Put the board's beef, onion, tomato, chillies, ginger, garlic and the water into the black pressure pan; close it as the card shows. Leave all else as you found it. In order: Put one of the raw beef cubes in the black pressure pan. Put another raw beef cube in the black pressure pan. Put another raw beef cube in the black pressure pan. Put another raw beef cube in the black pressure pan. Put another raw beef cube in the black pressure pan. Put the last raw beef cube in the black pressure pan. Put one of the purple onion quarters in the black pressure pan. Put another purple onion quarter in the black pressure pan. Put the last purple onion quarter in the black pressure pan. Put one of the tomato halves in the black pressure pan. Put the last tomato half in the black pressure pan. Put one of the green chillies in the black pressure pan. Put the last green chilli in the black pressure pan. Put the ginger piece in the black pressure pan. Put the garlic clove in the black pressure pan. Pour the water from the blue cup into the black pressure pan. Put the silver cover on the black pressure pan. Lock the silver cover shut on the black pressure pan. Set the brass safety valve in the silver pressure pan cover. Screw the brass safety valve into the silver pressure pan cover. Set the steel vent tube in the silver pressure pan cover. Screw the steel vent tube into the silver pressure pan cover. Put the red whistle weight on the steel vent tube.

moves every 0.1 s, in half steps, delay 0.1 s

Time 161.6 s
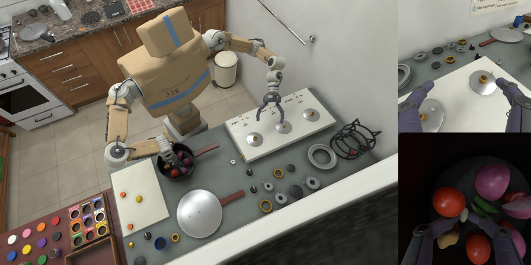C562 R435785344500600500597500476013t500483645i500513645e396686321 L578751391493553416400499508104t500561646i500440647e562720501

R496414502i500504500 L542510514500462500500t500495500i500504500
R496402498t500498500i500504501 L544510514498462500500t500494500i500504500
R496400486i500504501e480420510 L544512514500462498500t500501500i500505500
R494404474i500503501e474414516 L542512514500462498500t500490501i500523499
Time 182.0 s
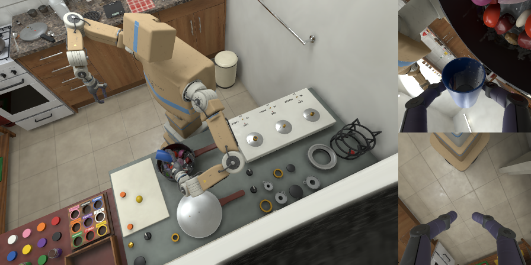C562 R331741435500600500485500401025t500479646i500520647e328654487 L431754342440522577460575448049t500533646i500467646e517708317

hold
hold
L500498500508496484500
L498498496520490464500
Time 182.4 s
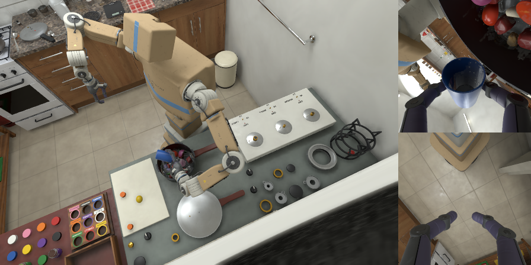C562 R331741435500600500485500401025t500479646i500520647e328654487 L431754342440523577464578449049t500533646i500467646e517708317

L496500494530484446500
L494502492536478436500
L494504492538476432500
L494504492540474430500
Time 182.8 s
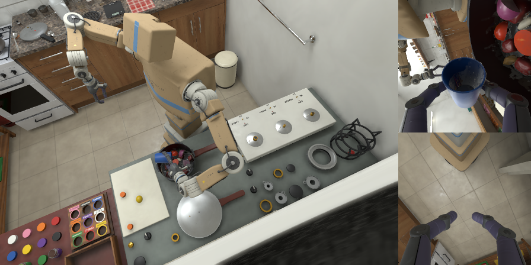C562 R331741435500600500485500401025t500479646i500520647e328654487 L430755340441530575510595470049t500533646i500467646e516709317

L494498492540472428500
L496492492538472430500
L500492494538468430500
L504498496536466432500
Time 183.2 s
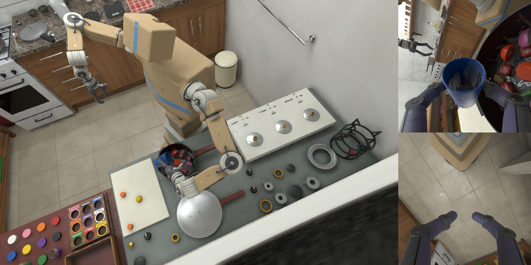C562 R331741435500600500485500401025t500479646i500520647e328654487 L429755338443539572561579504049t500533646i500467646e514709316

L510500496538464432500
L514498496538462432500
L518490498536462434500
L520482498534462436500
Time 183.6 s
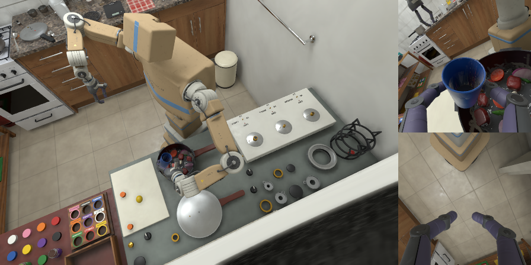C562 R331741435500600500485500401025t500479646i500520647e328654487 L432755336446548569584535542049t500533646i500467646e516709316

L520480500530466448500
L516482500522474460500
L510488500512486478500
hold
